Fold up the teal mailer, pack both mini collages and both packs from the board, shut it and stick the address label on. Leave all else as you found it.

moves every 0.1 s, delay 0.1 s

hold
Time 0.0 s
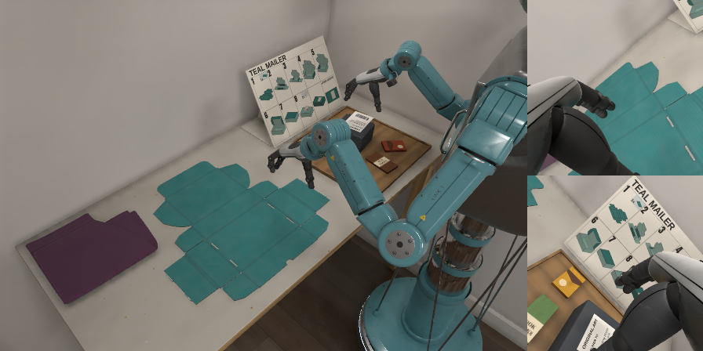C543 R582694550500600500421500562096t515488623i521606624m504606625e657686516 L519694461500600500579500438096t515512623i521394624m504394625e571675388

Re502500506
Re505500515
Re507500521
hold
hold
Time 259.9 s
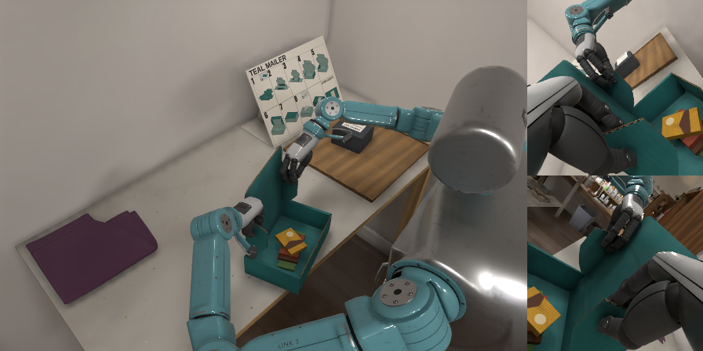C543 R519704466479595477431470435000t514537623i520549624m505551621e613674492 L493703424513595528457531415009t515471625i521449625m504446625e482674321

Lt504467487i498516491m501509495
Rt501524489 Lt504468485i499515491m501508495
Lt504469486i498517491m500507497
hold
hold
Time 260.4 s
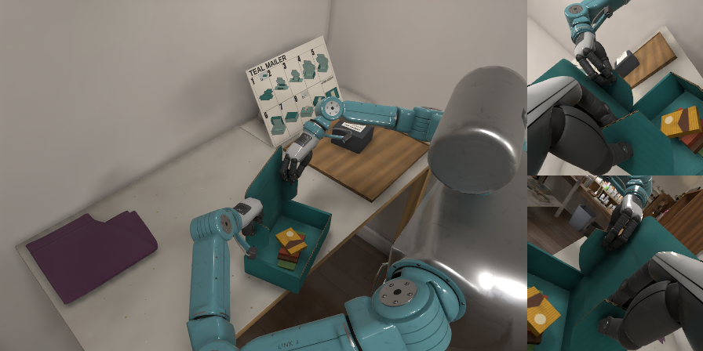C543 R519704466479595477431470435000t514536623i520548624m505551621e613674492 L493703423513595528457530415000t515464623i520451623m504452623e482674321

L500499501i499518490
hold
L499499501
R499502498500500500500t501524490i498474483 L498499501501501500500
R498502498500501500500 L495499502501502500500
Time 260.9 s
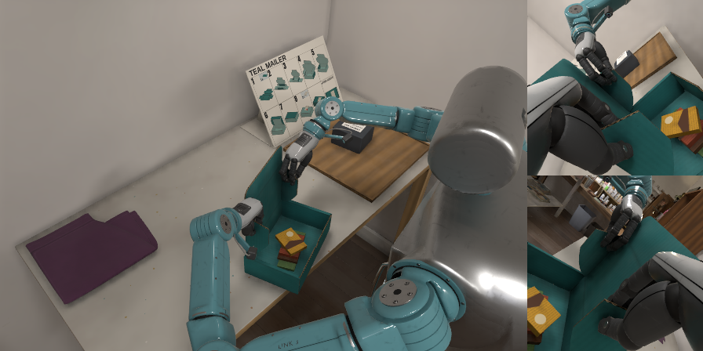C543 R518704466479595477430469435000t514536623i520548624m505551621e613674492 L493704423513595528457531415000t515464623i521452623m503452623e482674321

R497502498500502500500 L492499504500504500500
R496502498500504500500 L489499505500505500500
R495502498500505501500 L487499506500506500500
R495502497500505501500 L486499506501507500500
R494502497500505500500 L485499507501507500500
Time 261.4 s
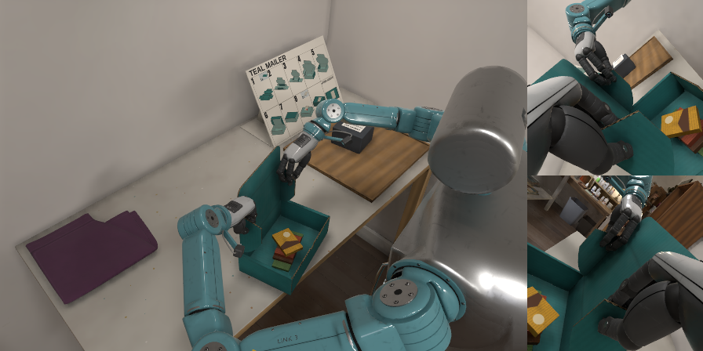C543 R517704466477595479425469441000t514536623i520548624m505551621e614675492 L487704425516595526450531419000t515464623i521452623m503452623e482674326

R494502497500506500500 L485499507501507501500
R494502497500506500500 L485499507500507501500
R495502497500505500500 L486499507500507500500
R495502497500504500500 L488499506501506500500
R496502497500504500500 L492499505501504500500
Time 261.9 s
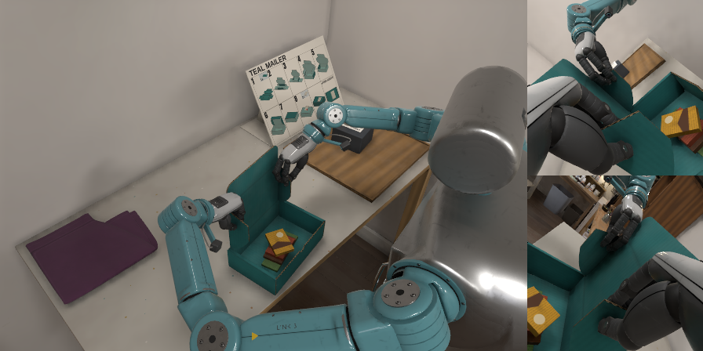C543 R514704465475595482419470449000t514536623i520548624m505551621e614674492 L480704428519595525441531425000t515464623i521452623m503452623e482673335

R497502497i497473482 L495499503500503501500
L497499503
R498502499500500500500 L499499502501502500500
hold
hold
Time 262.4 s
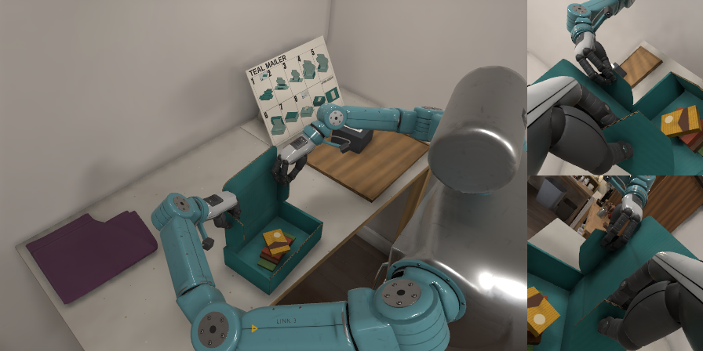C543 R513704465475595483418470452000t514536623i521548624m505551621e614674492 L479704428519595525439531427000t515464623i521452623m503452623e482673338

R503504495503499504500 L504500498503500504500t503471486m502507496
R508506492506499508500 L509501494506500508500
R512509489509499511500 L513503491509501511500e501506470
R513511488510499513500 L514505490511501513500e502506467
R514514487512499515500 L516508488513501515500
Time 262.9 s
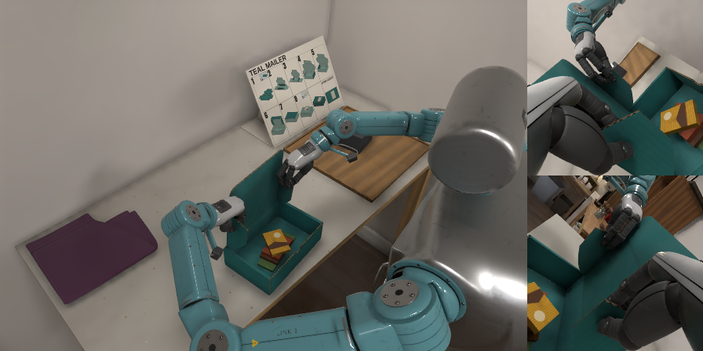C543 R517706462462592494422464448000t514536623i521548624m505551621e623676492 L482705425505594535435530430000t515464623i521452623m506452623e482675327

R515517486513499517500 L518510487514501516500
R515519486514499517500 L518512487514501517500
R514520487514499517500 L517514488514501518500
R513522488514499517500 L516516489514501518500
R511523489514499518500 L515517490515501517500
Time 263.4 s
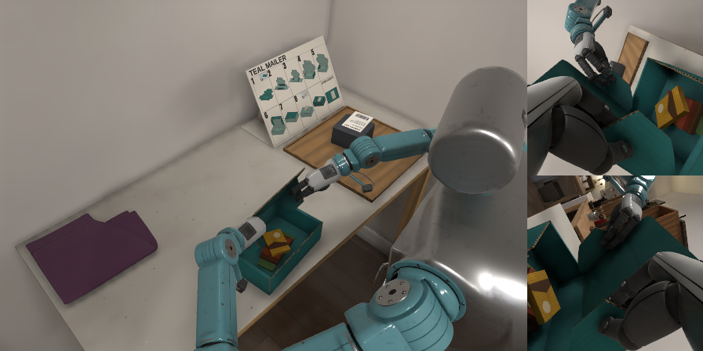C543 R523712457439578512433457440000t514536623i521548624m505551621e635683489 L489710420481582554427525436000t515464623i521452623m507452623e486679312

R510524490515499518500 L514519491515501517500
R508525492515499517500 L513520492514501517500
R507524493514499516500 L511520493513501517500
R505522494512499514500 L510518495512500515500
R504520496510500512500 L508516496510500513500
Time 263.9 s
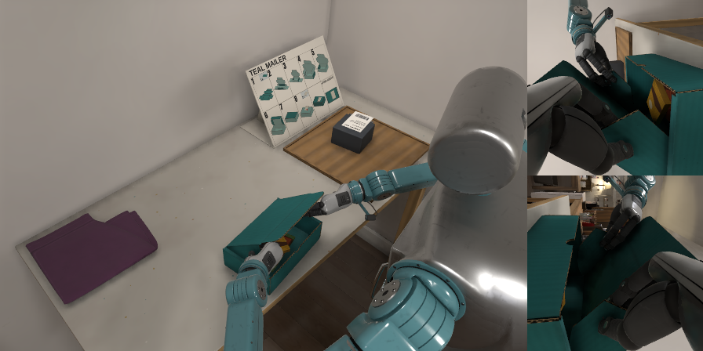C543 R527723453418549529448455428000t514536623i521548624m505551621e649698472 L495720415459555573420517442000t516464623i521452623m507452623e495684297

R502517497509500510500 L506513497508501510500
R501511498 L503508499504501507500
hold
L501501501
hold
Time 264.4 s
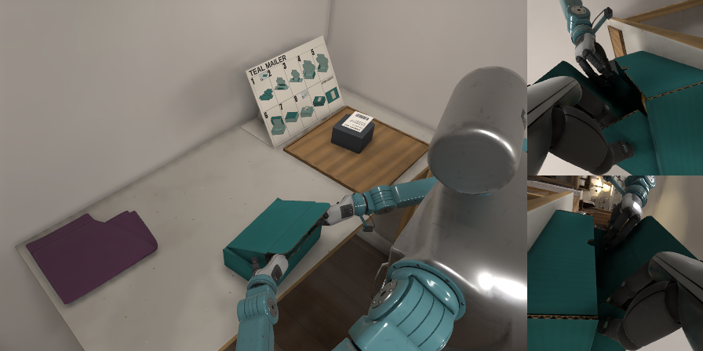C543 R528726452414539532452456424000t514535624i521547624m505551621e650702467 L496723414454546576419514443000t516465623i521452623m506452623e497685295

hold
Rt501522492i497476485 Lt503472488
Rt501511497i498487494 Lt501486495i499508496m499504498
Rt500500499i500501500m500501500 Lt500501500i500499500m500499500
Rt500500499
Rt500499499i499502499m500502500 Lt500501500i500498500m501498500
R499502500501500500500t500499500i500502500m500503500 Lt500500499i500498500m501498500
Rt501498500i500504500m500504500 Lt500501499i500496500m501496500
Rt501492500i500515501m500512502 Lt501507500i500487501m500488501
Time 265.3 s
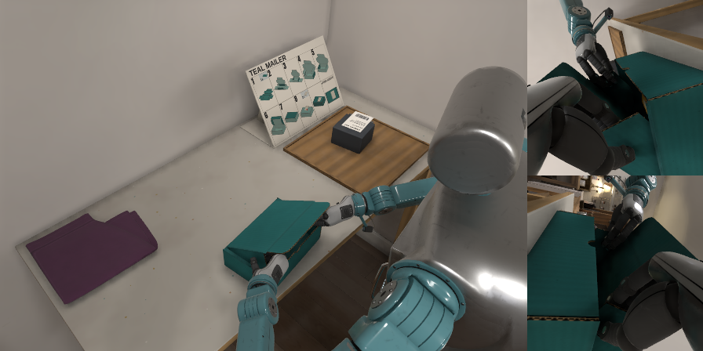C543 R528727452414539532452456424005t513532623i521550624m505554621e650702466 L496723415455546576419514444005t515469624i521449623m507449623e497685296

Rt502489501i500517501m500513503 L500501501500500500500t501511501i501484502m499489501
Rt502489501i500514501m499511503 Lt501510501i500486502m499488502
Rt501498501 Lt500505501m498491502
Lt500498500m498494501
Rt501503501m500501501 Lt500496500m498497500
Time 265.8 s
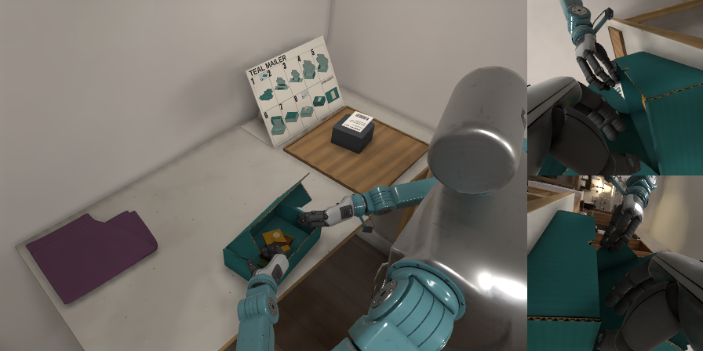C543 R528727452414539532452456424031t515522624i521568625m504568624e650702466 L496723415455546577419514444032t515480625i521432626m506434625e497686296

Rt501502500 Lt500496500
hold
L500499500
Ri500501500
R502498499 L502498498
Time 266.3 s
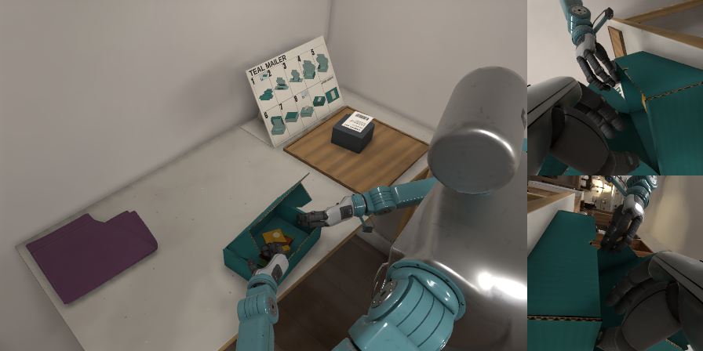C543 R528727452414539532452456424029t515525624i521569625m504569625e650702467 L496723415455546576419514444030t516476625i521431626m504431625e497686296

R505496496 L505496496
R511492492 L510493492
R516488488 L516489488
R520485485 L520485485
R521484483 L522484483
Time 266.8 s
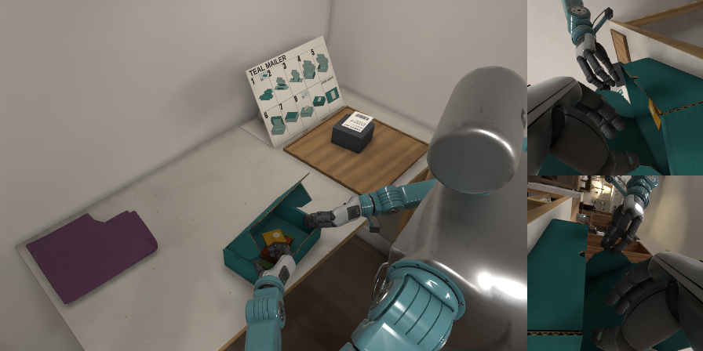C543 R534722447414539532452456424030t515525624i521570625m504569625e657701464 L502718410455546576419513444030t516476625i521431626m504431625e502687290

R517488489 L515488485500500499500
R511494498499501500500 L504494488500500498500
R506499505499501499500 L496498490501500497500
R504500507499501499500 L494499490500499497500
R504500507499501499500 L494499490500499497500
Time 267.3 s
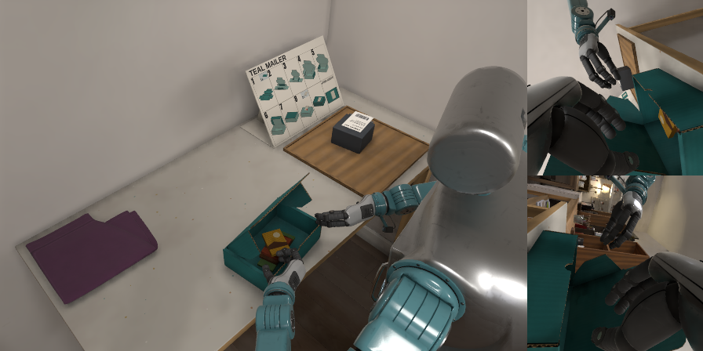C543 R540719446414540533451456425030t515525624i521570625m504569625e662699462 L505715404456547576419516443030t516476625i521431626m504431625e503682284

R505500506499501499500 L496499491500500496500
R505500506499501499500 L493500490500500496500
R504500507499501499500 L492500491500499497500e483467501
R504500507499501499500 L492500490500498497500e484467502
R506500509498502499500 L490499486500498494500
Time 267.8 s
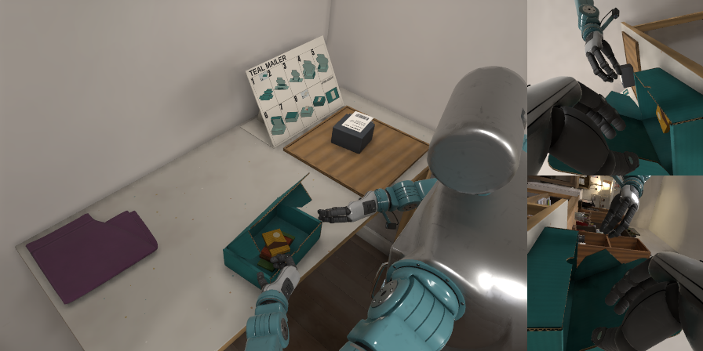C543 R542719450416542534448456427030t515525624i521570625m504569625e665696463 L501714398458550576421521442030t516476625i521431626m504431625e495666283

R509500512497502498500 L486499481499497489500
R511500515497503497500 L484499479499497486500
R512500517497503497500 L483499479499497483500
R513499521496504496500 L480499483499495475500
R514497526494506494500 L477499487499492467500
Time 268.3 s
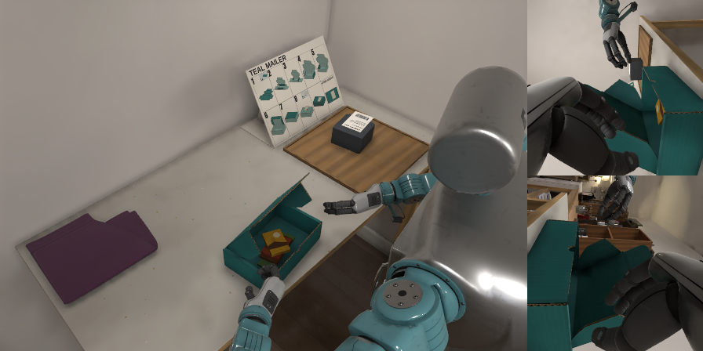C543 R548719458420549535443454432030t515525624i521570625m504569625e670690465 L493714388469561572434541437030t516476625i521431626m504431625e494653280

R511495527490510491500 L476500492499491462500
R505492526488512489500 L476500496499491461500
R497488522486514487500 L477500498498490461500
R491486517485515486500 L478501500498490462500
R487486513485515486500m500501500 L479502502499490462500
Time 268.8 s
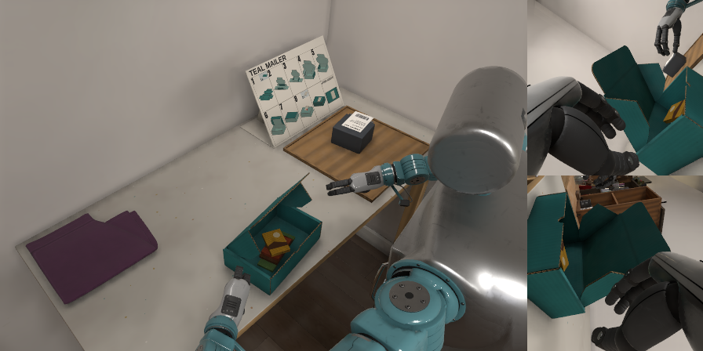C543 R551715470440571536421455457030t515525624i521570625m504569625e670688467 L482715386504573568485568428030t516476625i521431626m504431625e492653283

R485485512485515486500 L481503504499491461500e488502517
R484485511485515486500 L483504506499491461500e488502518
R484485511485515486500 L484505509499490462500e489504518
R484486511485514486500 L487507512498490462500e489507520
R484486511485514486500 L489507515498490462500
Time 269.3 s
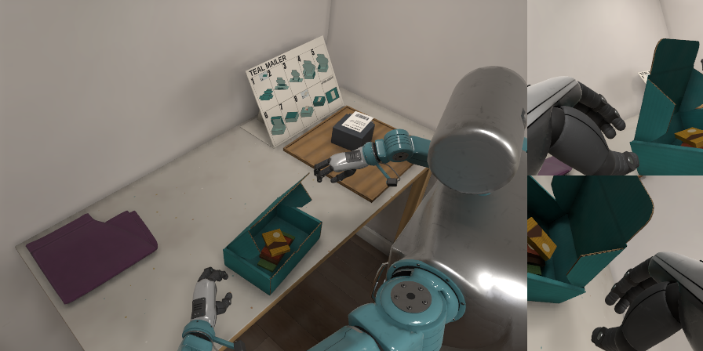C543 R544708476469591526405470491030t515525624i521570625m504570625e648698473 L475716390540559570542556428030t516476625i521431626m504431625e486655293

R483486511485515485500 L492508517499490462500
R483486511484515485500 L494509519499490462500e494515518
R484486511484515486500 L495510520499491462500
R484487512485514486500 L495510521499491462500
R484487512485514486500 L496510521499490463500
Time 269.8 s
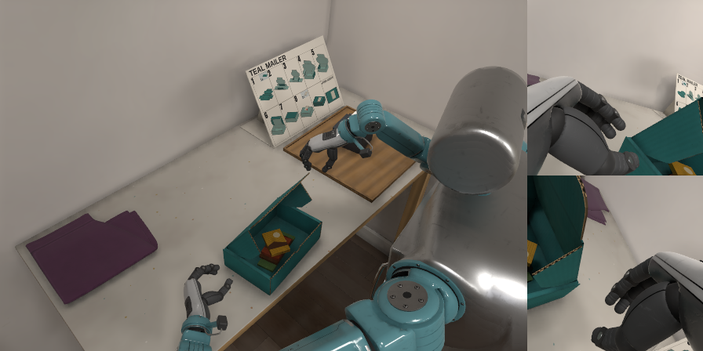C543 R536702481498600503402497522030t515525624i521570625m504570625e620695480 L472720400559525577577511438030t516476625i521431626m504431625e482661303

R485487511486514486500 L496510520498491464500
R490491507491510491500e474485505 L498507513499494476500
L499503505499497490500
hold
hold
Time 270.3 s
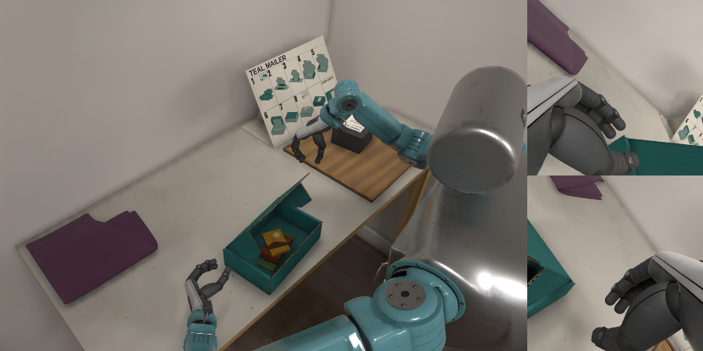C543 R532698483510599488407514534030t515525624i521570625m504570625e608689482 L471722406557506582581481445030t516476625i521431626m504431625e481664308

R500500501500500500500
hold
R500500500
Lt500501500i500497500m500499500
Lt499513502i500482500m500490501
Lt499534498i500464495m500472498
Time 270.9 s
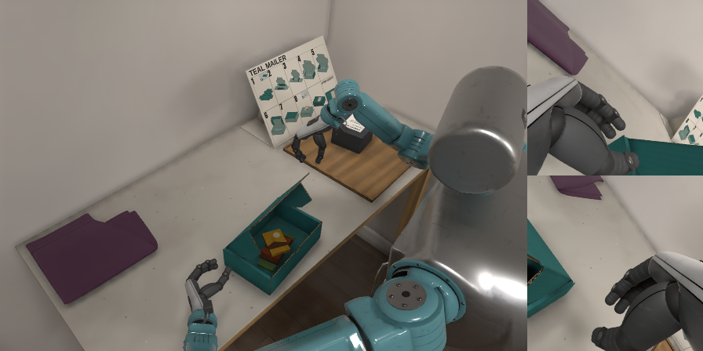C543 R532698483510599488407514534030t515525624i521570625m504570625e608689482 L471722406557506582581481445032t515477625i521429626m504430625e481664308

Lt499548489i500450485m500456492
Lt499544483i500458482m500453485
Lt500529483i500475486m500469487
Lt501513489m500485491
Lt501505495m500493495
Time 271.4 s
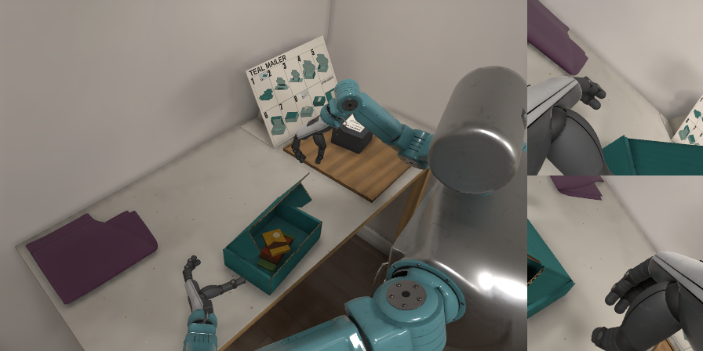C543 R532698483510599488407514534030t515525624i521570625m504570625e608689482 L471722406557507582581481445096t514534609i521372608m504374612e481664308

hold
R493497494496503497500t500494500i500505500m500505500e489492502 L504502504t500499500i500501500m500500501
R479489480488511490500t500489500i500511500m500511500e467477504 L511507513t500496503i500503502m500503502
R468483469481518483500t500486500i500514500m500514500e450464502 L516512520t500499500i500500501m500501500
R464481465479520481500e446458498 L518514523t500496503i500503502m500502500
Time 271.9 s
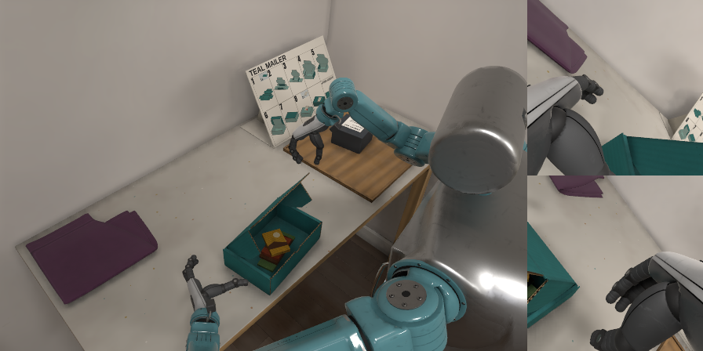C543 R527695477517595476413526541045t515517624i521577625m504577626e597681483 L474723409557506582581481445096t515534608i521372608m504372610e481667311

R465483464481518483500e453460493 L519513523t500501500i500501501m500500501
R466487461485515487500m500501500e461465490 L520512522t500500501i500502501m500501500
R467493459490510491500e468470488 L519511521t500496503i500504503m500503502
R469499457495505496500e473474488 L518509519t500499500i500500501m500500501
R472503458498502498500e477478487 L516506517t500501499m500499500
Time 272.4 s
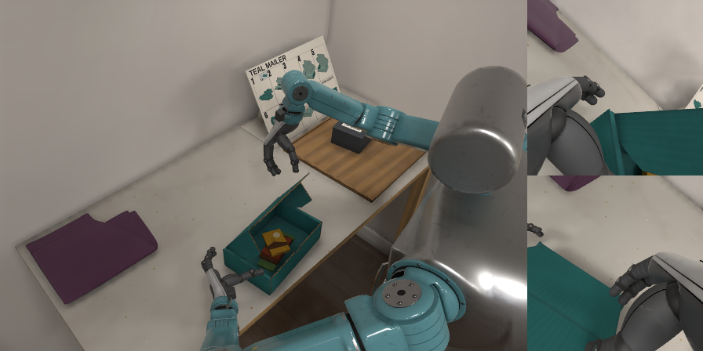C543 R509688456530578445436559549060t515509624i521584625m504584625e577663478 L484730420557506582581481445096t515532610i521375611m504374611e483675319

R476507460498501498500e479482485 L516504514i500498499
R479509463497500497500e480485482 L512503510
R481510465497500497500e480490479 L506501506
R485509471497500498500 L502501502
R492505485
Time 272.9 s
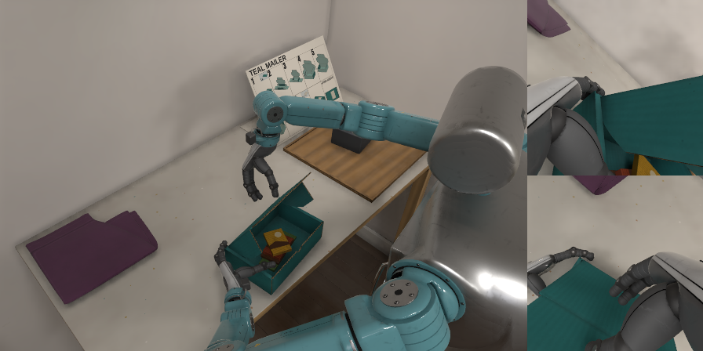C543 R498692436533574442440564547060t515509624i521584625m504584625e566657469 L490731426557506582581481445096t515534609i521373610m504373611e484678321

R498502496
R501500501500500500500
hold
hold
hold
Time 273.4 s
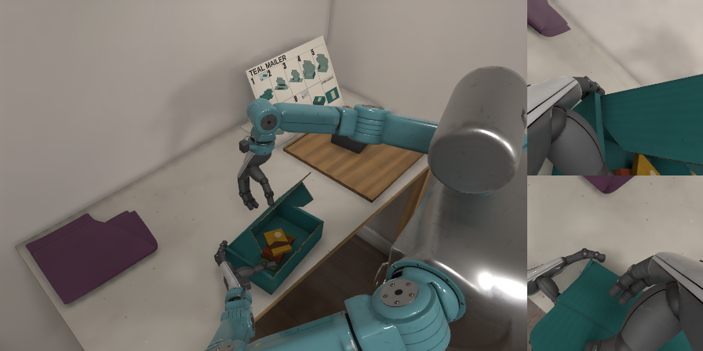C543 R497693434534573441440565546060t515509624i521584625m504584625e565657468 L490732426557507582581481445096t515534609i521373610m504373611e484678321

R500500500
R505500497503500503500 Li499501500
R515500490508500510500
R525502484513500517500
R531510479516500521500
R531518477518500523500
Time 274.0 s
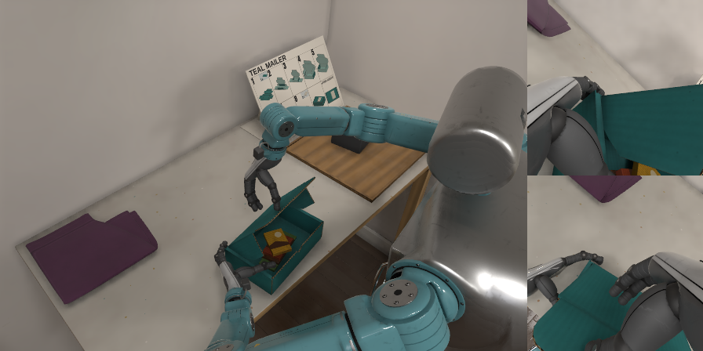C543 R503694430520585452431547555060t516510624i521585625m504584625e574662476 L490732426557507582581481445096t515534609i521374610m504373611e484678321

R524516481517499523500t499499500 Li501500500
R516510487516499522500
R511508491517500522500e504505502 Lt501499501
R509510492518500523500
R508511493519499524500 Lt502498501
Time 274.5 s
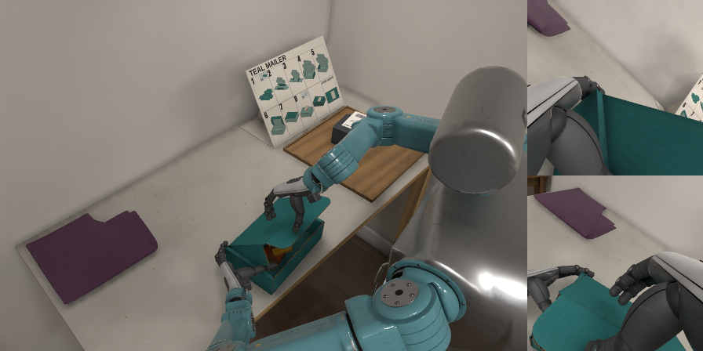C543 R511700424481596481422497562060t516510624i521585625m504584625e578667479 L490732426557507582581481445096t514534608i521374610m504373611e484678321

R506513495519499524500
R503514497518500522500t499497500e496512490 Lt503498501
R500516499515500518500e495510490
R495517503507500508500t499495500e499507496 Lt504499501
R490518508499500497500e504503502 Lt503501500
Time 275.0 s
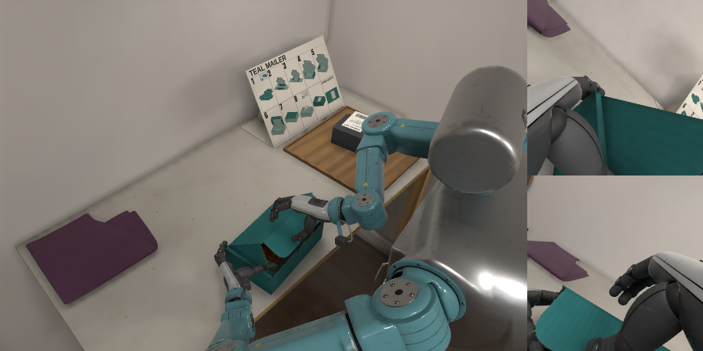C543 R512705423447585507431452554058t515512624i521585625m504584625e578672476 L490732426557506582581481445096t514533609i521373609m504373611e484678321

R485517512493501488500t499495500e506497507 Lt501499501i500502501m500501501
R483516514489500483500e506494508 Lt501498502m500502501
R484512514487500482500e505492508 Li500503502
R486508512488500484500e503492506 Lt501499501i500502502
R491504507492500490500t499502500 Li500501501
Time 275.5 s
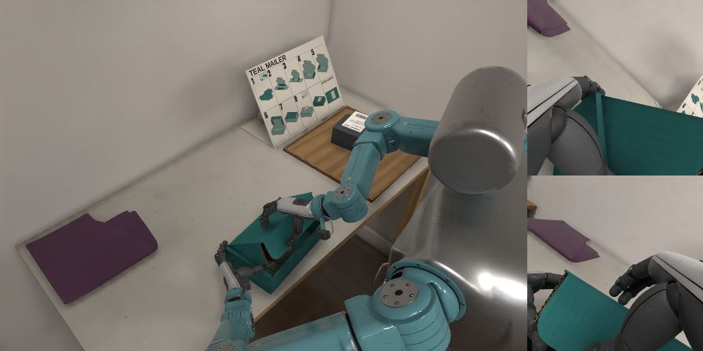C543 R507712427466594494423475559065t515505624i521585625m504584625e580670479 L490732426557506582581481445096t514531611i522374610m504374612e484678321

Rt499505501 Lt501501499
Rt499507501
Rt499508501 Li500501500
Rt499508500 Lt501501499
Rt501507500i500495500m500497499 Li500500501m500499500
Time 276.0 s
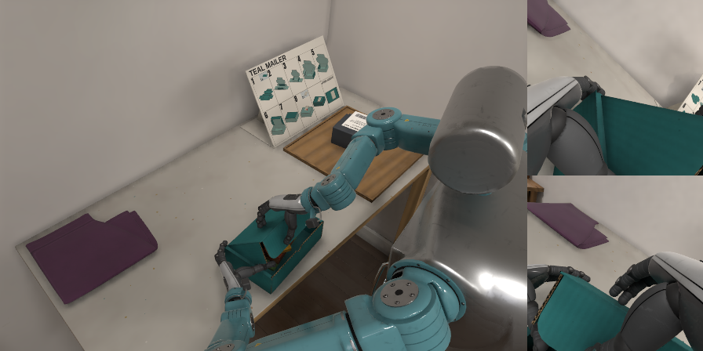C543 R505713428474596487421487561065t514505625i521585625m504584625e580669479 L490732426557506582581481445096t515532610i522374609m504374612e484678321

hold
R497501504500501499500t501505500 L498500498500504500500i499502501
R496502507499502498500m500498500 L496500494500509500500i499502501
R495503507499502498500 L495500493500513500500t500501499i499501500m500499499
R496505505499501498500 L495500493500515500500
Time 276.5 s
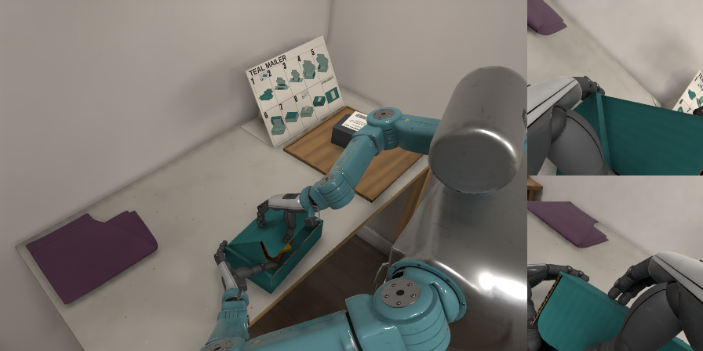C543 R504713430475596486422489562062t515505624i521580625m504583625e581669480 L489732424564506577577481438096t515533609i521373609m504373612e482675324

R497506502499500498500 L495500494500513500500
R499507501 L496500495500509500500
R500510500500500500500 L497500497500505500500
R501512500501500501500 Li500500501
R502514499503501503500 L499501500500501500500
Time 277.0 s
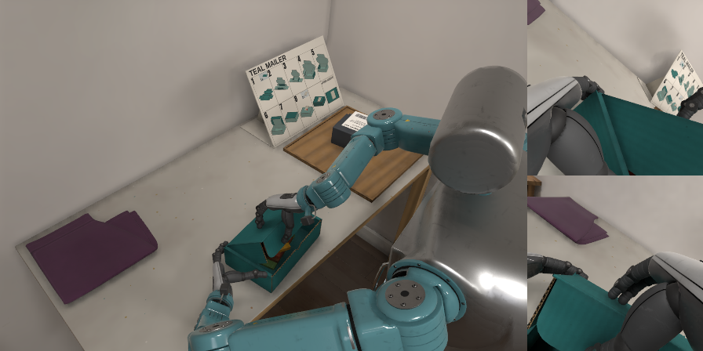C543 R504716430476596485422490562063t514504624i521580625m504585625e581670479 L488731421576506565565481426096t515533609i521373609m504372610e481672329

R504515498506501506500 L500501500
R504514497506500507500 Li501501501
R504513497505500505500e500508496 L500500500i500502501
R503510498502500503500 Li500502501
Li500502501
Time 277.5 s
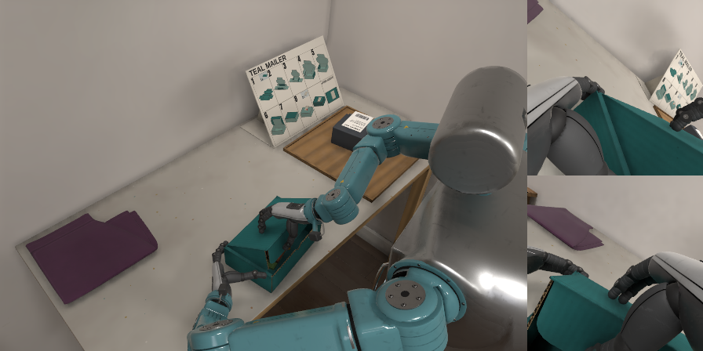C543 R505720429466594494424476560064t514504624i521580625m505585625e582674478 L488732421576506564564481426096t515533609i521372609m504372610e481672329

hold
hold
R499506501501499500500
R500508502502498501500
R502509501503498503500
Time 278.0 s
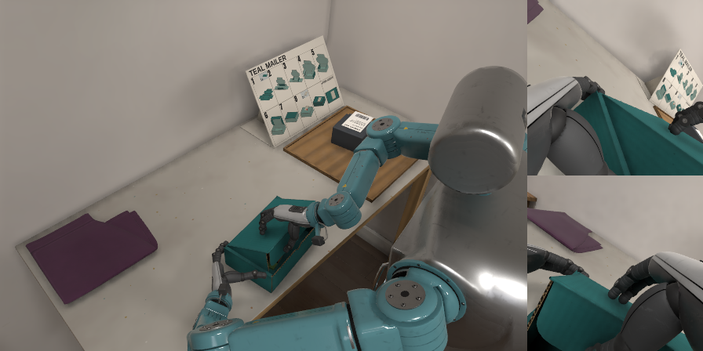C543 R506721429463593496424472558064t515504624i521580625m504585625e582675478 L488732421576506564564481426096t515533609i521373610m504372610e481672329

R503509499503499504500
R505510498504500504500
R506510496504501503500
R506505495501501496500
R506500495497502487500e491493498
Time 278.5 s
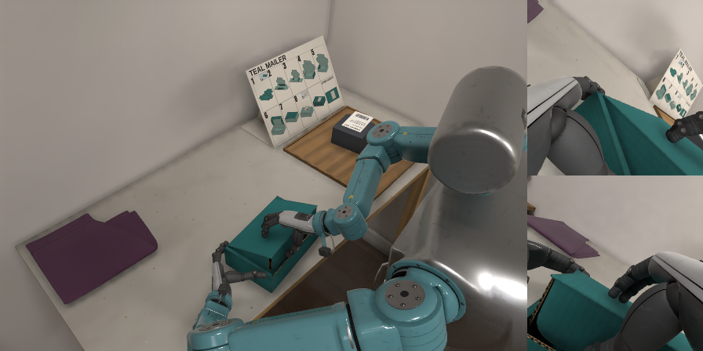C543 R508724428458591501425465557065t515505624i522582625m504589625e583679476 L488732421576506564564481426096t515533609i521374610m504372610e481672329

R504498496494501484500e492489500
R504501496492500485500e497492502 Li500500499
R503504497489500485500e500494503 Li500499499
R503505498488500484500t500506500i499497500m500491500
R502506498488500485500t500499500i500504500m500498500
